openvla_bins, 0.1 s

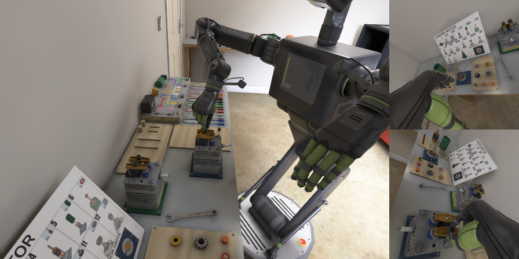R 44 -10 861, -3 83 56, -55 45 -70, 1, tips 14 36 124, 16 60 126, 6 44 64, -10 41 57, -22 41 51. L 252 78 451, -2 83 56, 90 -23 36, 96, tips 15 12 123, 21 -106 124, 4 -106 125, -13 -107 122, -28 -104 102. Base. Camera 652, 2 -83 -56

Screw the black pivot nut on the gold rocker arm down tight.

128 128 127 127 158 151 0 128 128 128 128 128 128 128 128 128 128 128 128 128 128 128 128 128 128 128 128 128 255 128 128 128 128 128 128 128 128 128 128 128 128 128 128 128 128 128 128
